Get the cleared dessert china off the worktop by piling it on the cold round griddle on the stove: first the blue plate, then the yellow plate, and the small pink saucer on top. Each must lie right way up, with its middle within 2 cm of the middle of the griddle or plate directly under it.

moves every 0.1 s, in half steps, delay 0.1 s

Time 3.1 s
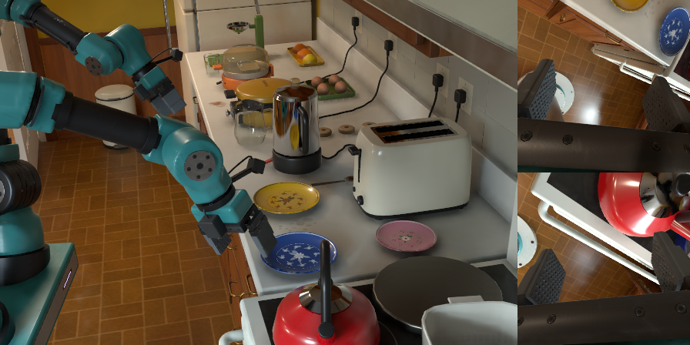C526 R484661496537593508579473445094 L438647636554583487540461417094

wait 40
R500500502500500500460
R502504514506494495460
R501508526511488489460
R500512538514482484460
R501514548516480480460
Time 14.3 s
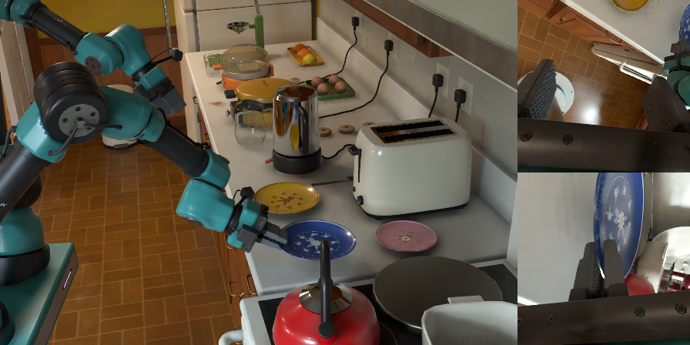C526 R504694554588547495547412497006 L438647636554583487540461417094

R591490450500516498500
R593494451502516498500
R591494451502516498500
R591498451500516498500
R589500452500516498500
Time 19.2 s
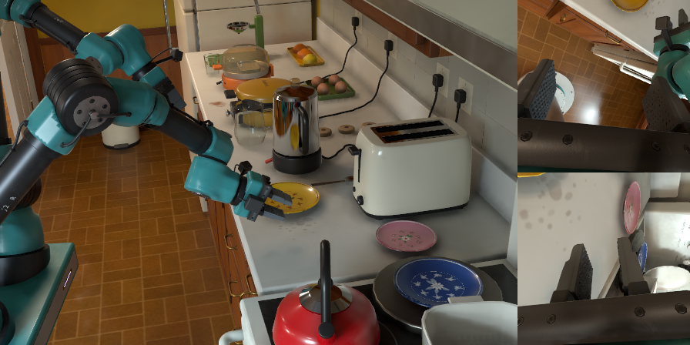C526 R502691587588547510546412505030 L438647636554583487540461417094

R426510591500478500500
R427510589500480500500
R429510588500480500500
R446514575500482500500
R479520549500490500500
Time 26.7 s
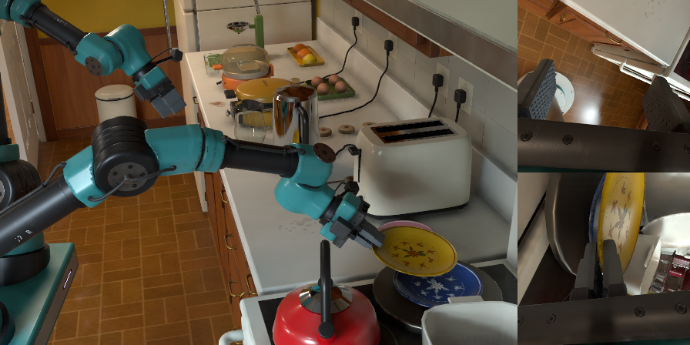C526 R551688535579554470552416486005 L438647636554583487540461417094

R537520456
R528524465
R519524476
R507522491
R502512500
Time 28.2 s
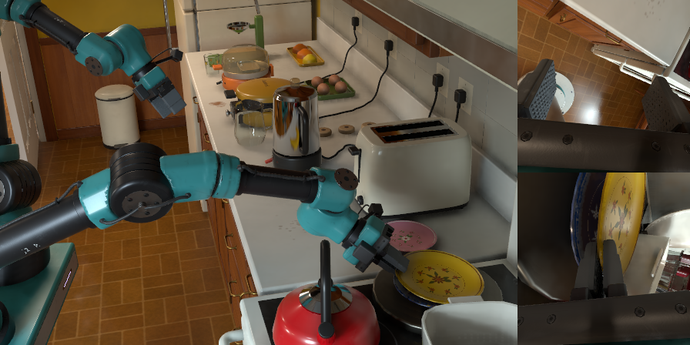C526 R559695525578553468552416486005 L438647636554583487540461417094

R500500500500500500508
hold
hold
R496498502
R485492506
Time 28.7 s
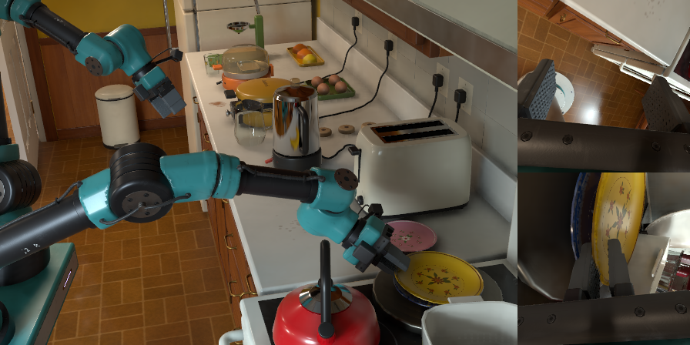C526 R559695525578553468552416486013 L438647636554583487540461417094

R471486511
R459486515
R457488527500498500500
R464486552502492498500
R474488577502484498517
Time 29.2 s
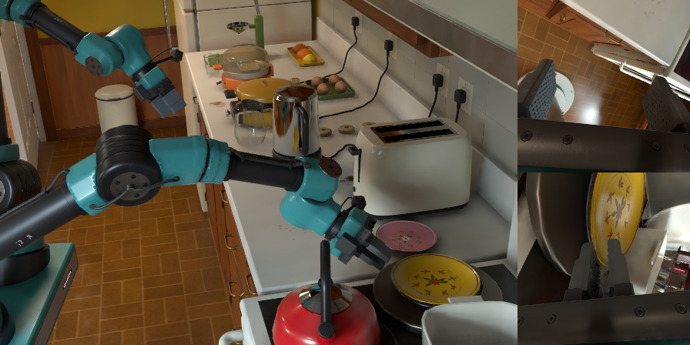C526 R550692530579553470552415487013 L438647636554583487540461417094

R489490596502480496500
R496498605503476494500
R498506609503474494500
R498510607503476494500
R498514603503476494500
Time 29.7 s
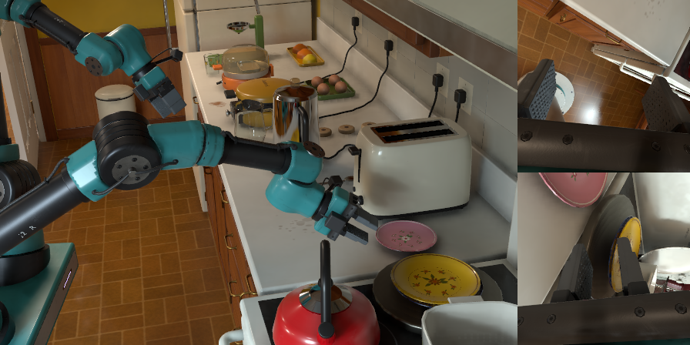C526 R548691557586549488549413495030 L438647636554583487540461417094

R502520586502480496500
R514524551502488498500
R520526520502494498500
R511514505
hold
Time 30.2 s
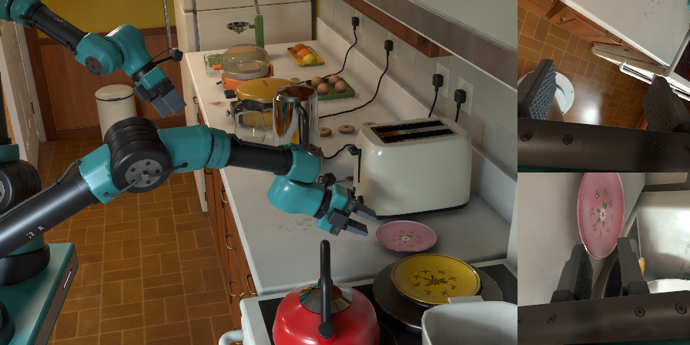C526 R550697573588547500547412500030 L438647636554583487540461417094

hold
hold
hold
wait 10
R510520501
R518538502
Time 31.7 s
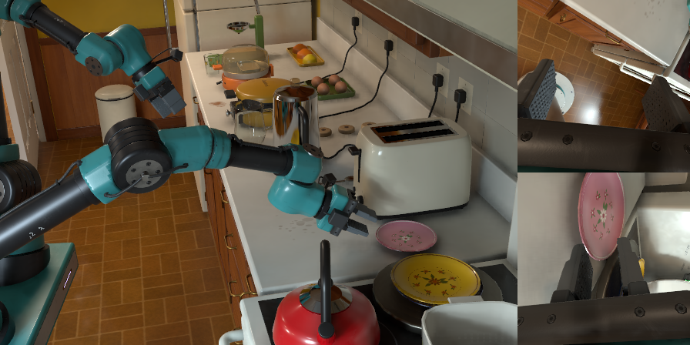C526 R551698573588547500547412500030 L438647636554583487540461417094

R524538501
R526518499
R528512499
R526504501
R518502500
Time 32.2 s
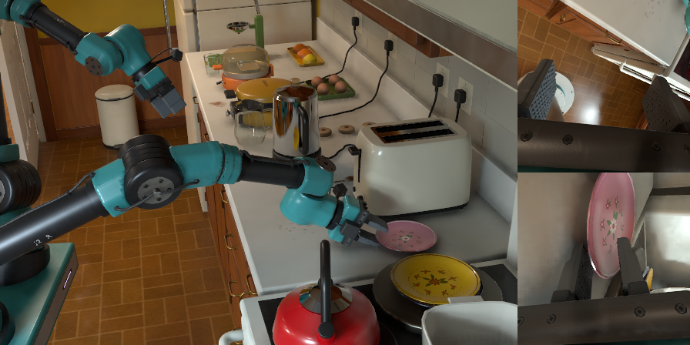C526 R557704573588547500547412500030 L438647636554583487540461417094

R508500499
R504502500
hold
hold
R502500500500500500470
hold
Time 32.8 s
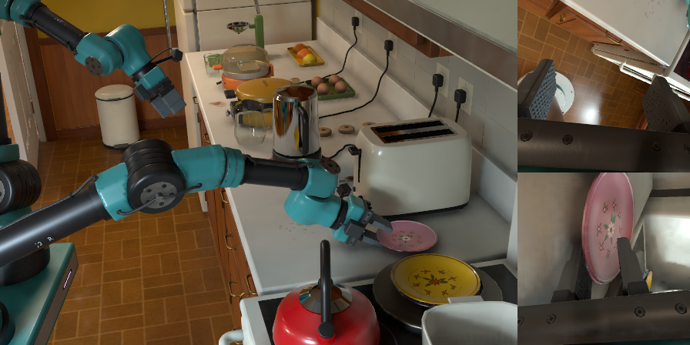C526 R559704573588547500547412500030 L438647636554583487540461417094

hold
R500500500
hold
hold
R500492500
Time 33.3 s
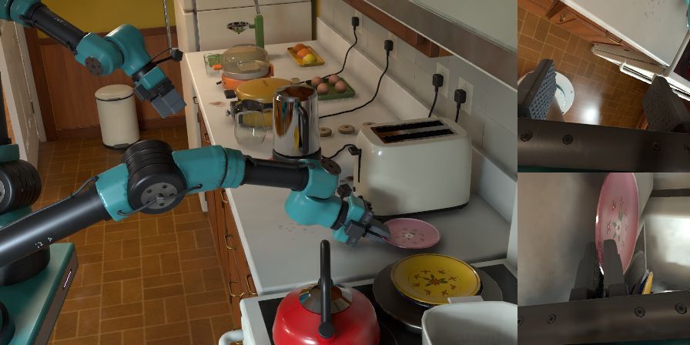C526 R559704573588547500547412500006 L438647636554583487540461417094

R500478500
R500464500
R500452500
R500448500
R500452500
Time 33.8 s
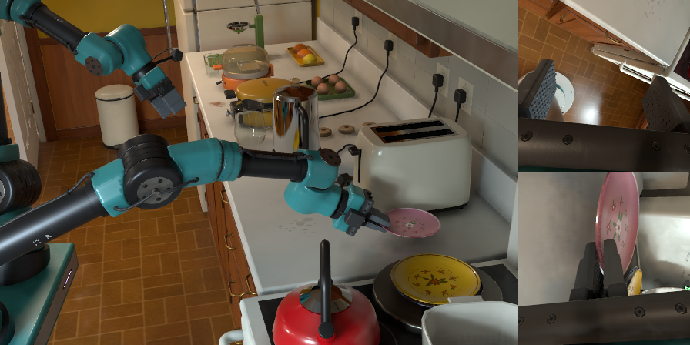C526 R559696573588547500547412500006 L438647636554583487540461417094

R500468500
hold
hold
hold
hold
hold
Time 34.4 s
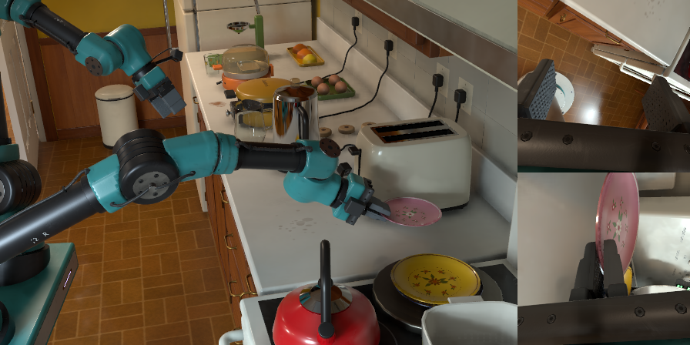C526 R559690573588547500547412500006 L438647636554583487540461417094

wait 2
R503492473500506500500
R504484445500514502500
R505480421502520504500
R506482409502524504500
R508484396502528504500
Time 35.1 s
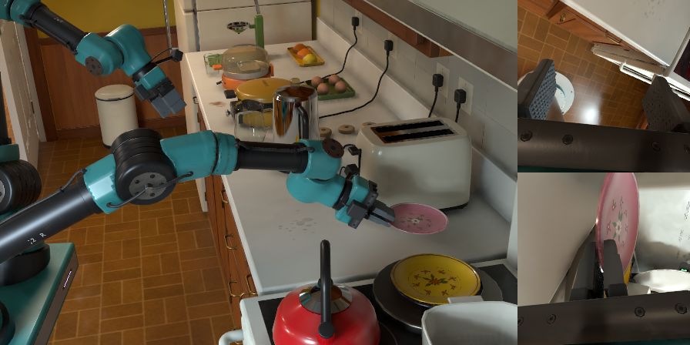C526 R560687560587549490549413493006 L438647636554583487540461417094

R507494399503526506500
R505502403502524504500
R506510411502520502500
R506518427500512502500
R505520439500506500500
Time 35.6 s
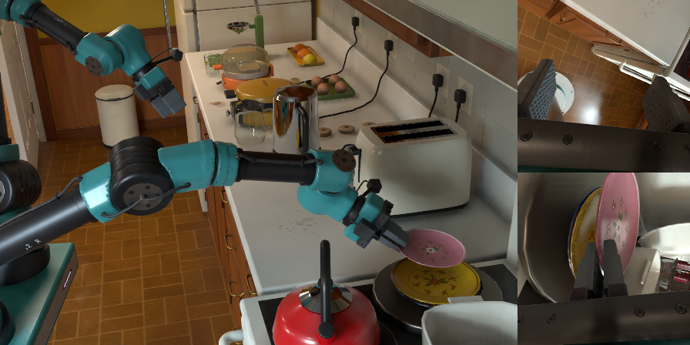C526 R562688534581553473549415481005 L438647636554583487540461417094

R503522455500502500500
R502522468
R502522482
R501520492
R500510500
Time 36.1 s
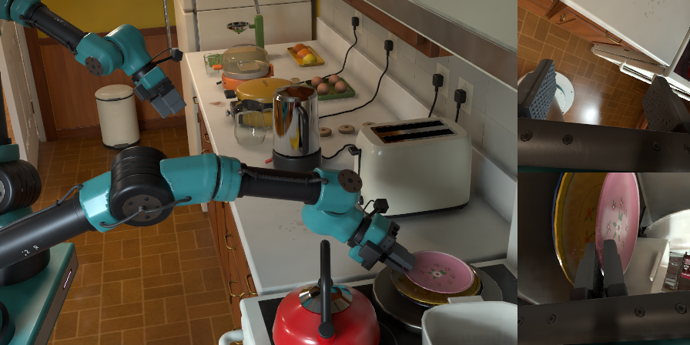C526 R562694524580553472549415480005 L438647636554583487540461417094

hold
hold
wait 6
R500500500500500500510
R500500500500500500508
hold
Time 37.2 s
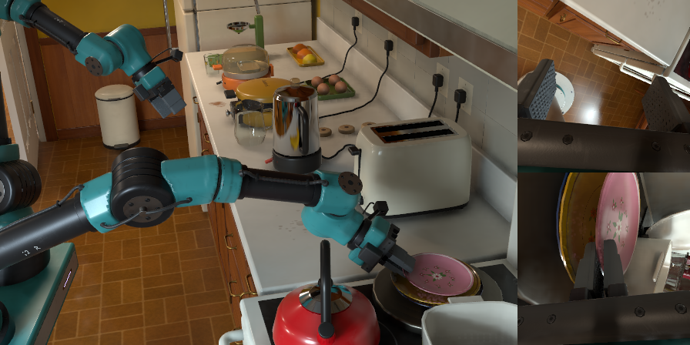C526 R562694524580553472549415480006 L438647636554583487540461417094

hold
R494498503
R485492506
R475486511
R469484512
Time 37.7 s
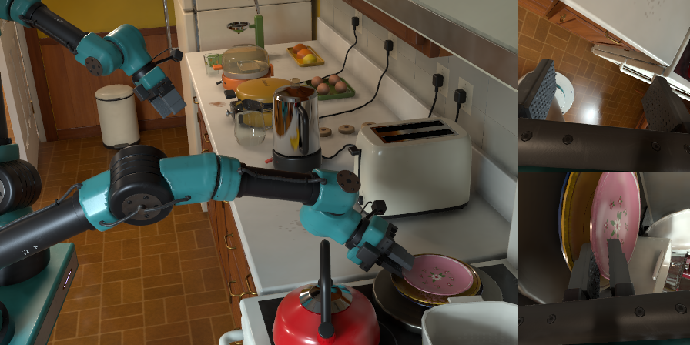C526 R561694525580553472549415480014 L438647636554583487540461417094

R461476512
R450470518
R440460525
R432454526
R428452526500502500540
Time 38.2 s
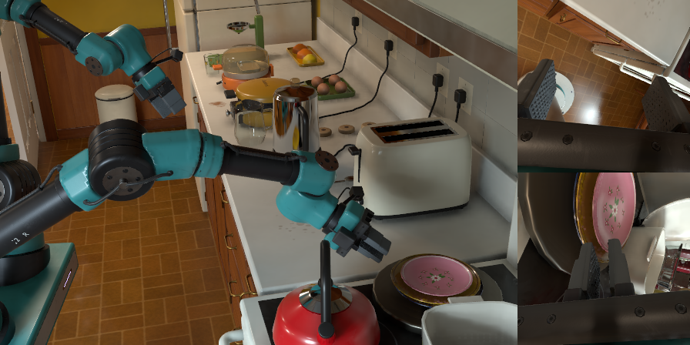C526 R547685530580553472549415480013 L438647636554583487540461417094

R426452526500502500540
R434458524500500502540
R450466518500500502540
R469480512500500502540
R486492504500500500540
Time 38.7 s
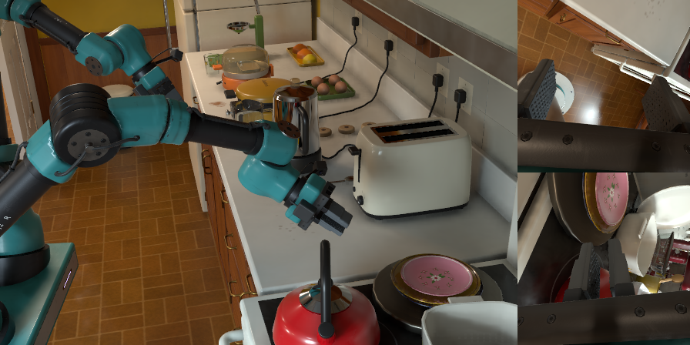C526 R531674536580553472549415480013 L438647636554583487540461417094

R498498500500500500540
R500500500500500500540
R500500500500500500540
R500500500498500500540
R500500500498500500540
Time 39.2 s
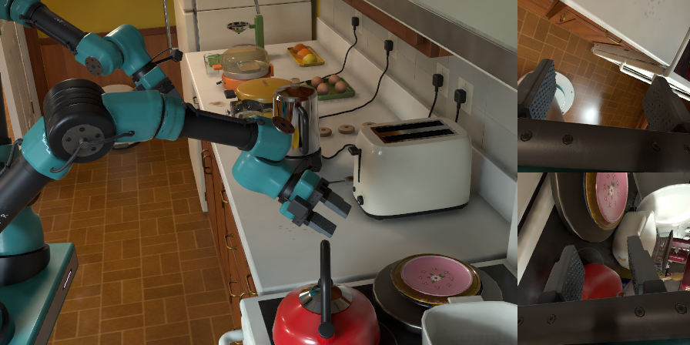C526 R529673536580553472549415480053 L438647636554583487540461417094

R500500502500500500532
hold
hold
hold
hold
